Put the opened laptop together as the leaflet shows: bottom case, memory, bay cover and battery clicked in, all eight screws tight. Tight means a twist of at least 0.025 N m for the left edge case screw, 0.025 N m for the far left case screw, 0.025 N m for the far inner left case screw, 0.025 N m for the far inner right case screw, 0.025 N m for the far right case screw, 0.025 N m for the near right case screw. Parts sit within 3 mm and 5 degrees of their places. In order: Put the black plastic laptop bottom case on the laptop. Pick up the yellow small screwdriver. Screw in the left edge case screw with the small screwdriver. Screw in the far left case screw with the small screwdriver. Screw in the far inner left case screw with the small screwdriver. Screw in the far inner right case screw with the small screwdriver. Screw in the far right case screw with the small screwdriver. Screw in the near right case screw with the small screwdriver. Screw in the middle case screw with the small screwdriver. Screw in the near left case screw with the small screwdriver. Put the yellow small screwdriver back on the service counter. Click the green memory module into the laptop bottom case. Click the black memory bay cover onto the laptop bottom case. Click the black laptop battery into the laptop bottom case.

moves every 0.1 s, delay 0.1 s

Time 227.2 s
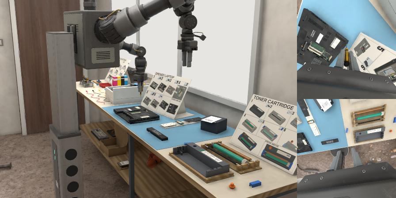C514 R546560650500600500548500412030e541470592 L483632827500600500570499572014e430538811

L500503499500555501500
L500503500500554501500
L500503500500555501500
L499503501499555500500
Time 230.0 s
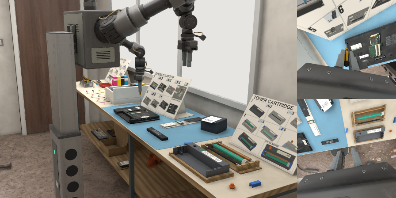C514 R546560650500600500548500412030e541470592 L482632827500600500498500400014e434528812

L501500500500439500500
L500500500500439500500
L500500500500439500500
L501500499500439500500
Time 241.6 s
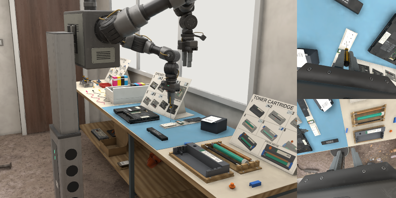C514 R546560650500600500548500412030e541470592 L532629731500600500437500578014e482539757

L487486527500501500500
L483486533
L479489541500502501500e481488540
L477492546e479485541
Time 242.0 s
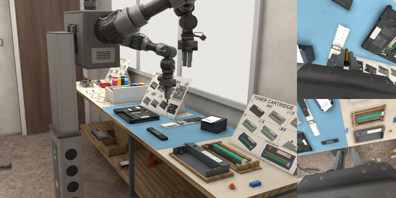C514 R546560650500600500548500412030e541470592 L527624742501600500438500579014e478537769

L474496548500502500500e475488542
L473499549e472494540
L474500549500502500500e470495537
L475500549
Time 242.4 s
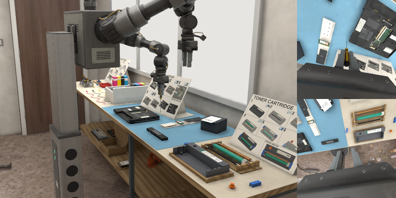C514 R546560650500600500548500412030e541470592 L516623762501600500440500580014e468532786

L476500550500502501500
L475500549500502500500
L476500548500502500500
L476501546
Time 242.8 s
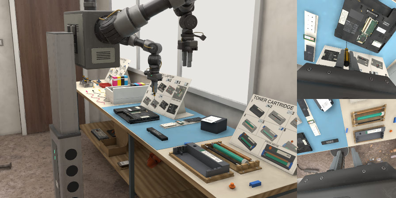C514 R546560650500600500548500412030e541470592 L506623782500600500442500582014e455531798

L477503544500501500500e476495518
L479506541500501500500
L483507535
L486509529500501500500
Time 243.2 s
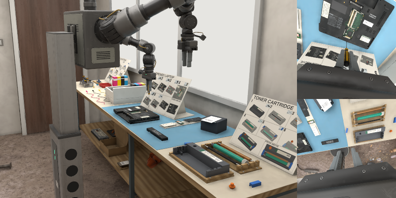C514 R546560650500600500548500412030e541470592 L498624799500600500444500583014e444529806

L489509522
L492508516
L495506510
L497504506
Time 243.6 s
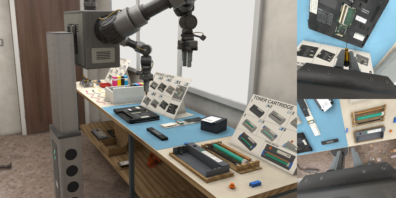C514 R546560650500600500548500412030e541470592 L493628808500600500445500583014e440531808

L498501502
L499500501
hold
hold
hold
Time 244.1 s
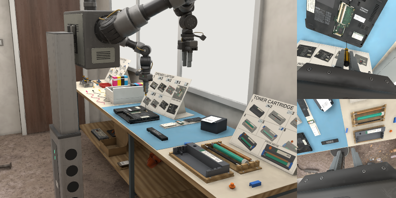C514 R546560650500600500548500412030e541470592 L493629809500600500444500583014e439531809

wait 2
L500501499
L500503499
L500503499
L500502500
L500501500
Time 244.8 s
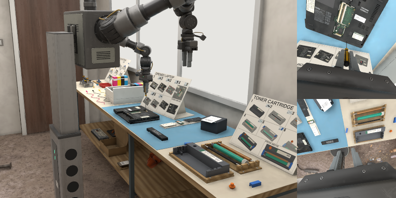C514 R546560650500600500548500412030e541470592 L493630809500600500445500583014e439532808

L500501500
hold
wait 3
L499500499
hold
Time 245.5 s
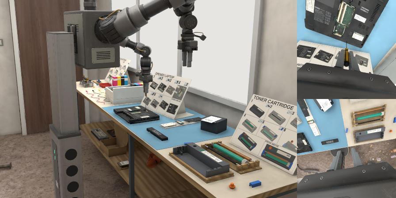C514 R546560650500600500548500412030e541470592 L493630809500600500445500583014e439532808

L499501500
hold
L500501500
hold
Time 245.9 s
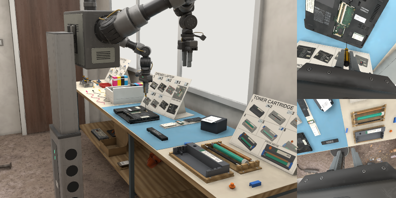C514 R546560650500600500548500412030e541470592 L493630809500600500444500583014e439532808

L500501500
hold
hold
hold
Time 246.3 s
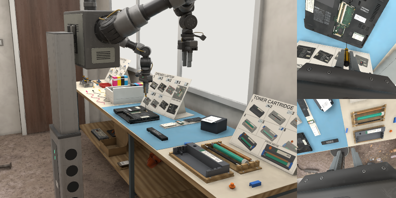C514 R546560650500600500548500412030e541470592 L493631809500600500444500583014e439532808

L500501500
L500502500
L500502499500511500500
L500502499500531500500
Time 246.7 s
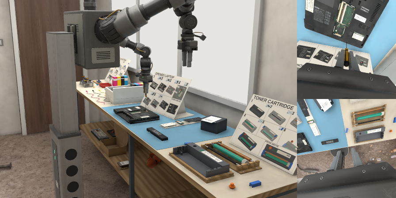C514 R546560650500600500548500412030e541470592 L493631809500600500446500584014e439532808

L501502498500546500500
L500502499500552501500
L499502499500554501500
L499502499500553501500
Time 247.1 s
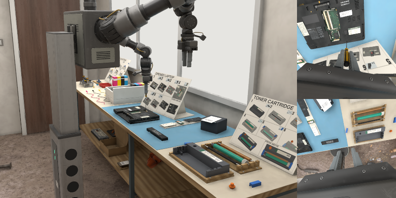C514 R546560650500600500548500412030e541470592 L493631808500600501505499600014e441530808

L499502498500553501500
L498502499500553501500
L498503500499554501500
L498503500499555501500
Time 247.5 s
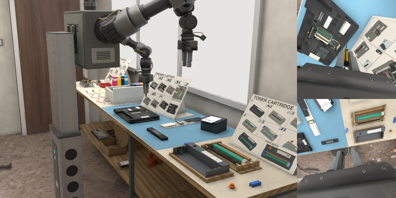C514 R546560650500600500548500412030e541470592 L493631808500600501571499570014e442527808

L497502499500554500500
L497502500500554500500
L498503500500553501500
L499503500500553501500
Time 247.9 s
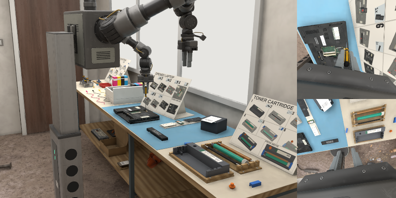C514 R546560650500600500548500412030e541470592 L492631808500600500600500502014e443523807

L498502500500553500500
L499502500500553500500
L498502501500553500500
L499502500500553501500
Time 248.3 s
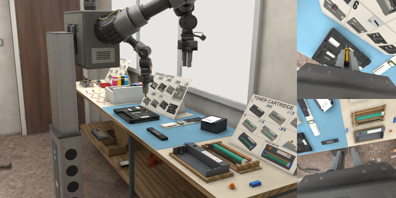C514 R546560650500600500548500412030e541470592 L492631808501600501575500433014e446520806

L499502500500553501500
L499502500500554501500
L499502502499554501500
L500502502499553501500
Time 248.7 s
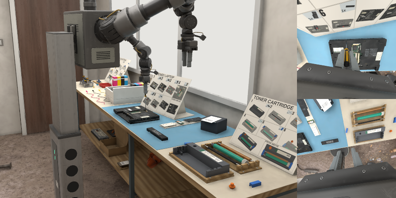C514 R546560650500600500548500412030e541470592 L492631808500600501509501400014e449516805

L500502501500553500500
L499503501500553500500
L499502501500553500500
L499502500500546501500
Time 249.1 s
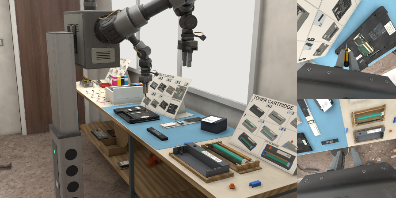C514 R546560650500600500548500412030e541470592 L492631808501600501439501421014e452513803

L499502500500527501500
hold
hold
hold
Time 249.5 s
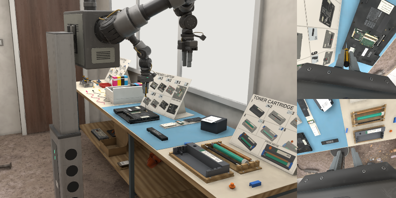C514 R546560650500600500548500412030e541470592 L492631808500600501417501445014e452513803

L500500501e498504503
L499498502499495500500e493505506
L501498500500475500500e483517510
L501499499500454500500e477530513
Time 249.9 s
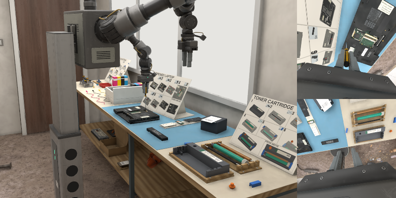C514 R546560650500600500548500412030e541470592 L492630809500600500420500440014e450514804

L499499500500442500500
L499498501500439500500
L500500499500439500500
L500500498500439500500
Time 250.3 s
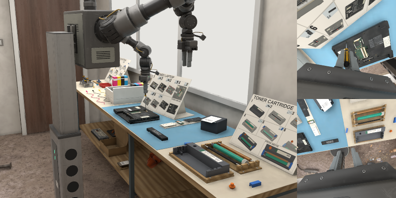C514 R546560650500600500548500412030e541470592 L492630809500600500487500401014e443523808

L500500499500439500500
L500500499500439500500
L500500499500439500500
L500500500500440500500
